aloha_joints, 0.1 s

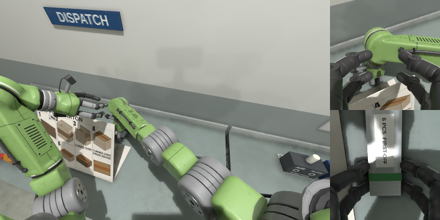R joints -38 59 9 21 34 -92 87, 588 232 19, 8 20 -98, 92 -38 0, 42, tips 18 -29 146, 18 29 146, -18 29 146, -18 -29 146. L joints 29 -13 90 70 123 -159 123, 503 231 334, 53 -52 -67, -70 -71 0, 36, tips 18 26 146, 18 -26 147, -18 -26 147, -18 27 147. Torso joints 696. Base. Camera 114 -3 694, 70 -5 -72, -7 -100 0
[0.514, -0.228, 1.579, 1.217, 2.139, -2.770, 2.150, 0.29, 0.018, 0.026, 0.146, 0.018, -0.026, 0.147, -0.018, -0.026, 0.147, -0.018, 0.027, 0.147, -0.660, 1.023, 0.154, 0.358, 0.592, -1.612, 1.520, 0.33, 0.018, -0.029, 0.146, 0.018, 0.029, 0.146, -0.018, 0.029, 0.146, -0.018, -0.029, 0.146, 0.696, 0.000, 0.000, 0.000]

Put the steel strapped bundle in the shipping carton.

[0.514, -0.235, 1.612, 1.191, 2.136, -2.767, 2.146, 0.29, 0.019, 0.026, 0.147, 0.018, -0.026, 0.147, -0.018, -0.027, 0.147, -0.018, 0.026, 0.147, -0.658, 0.984, 0.183, 0.418, 0.623, -1.675, 1.551, 0.21, 0.018, -0.002, 0.137, 0.018, -0.008, 0.131, -0.018, -0.007, 0.131, -0.018, 0.007, 0.132, 0.691, 0.000, 0.000, 0.000]
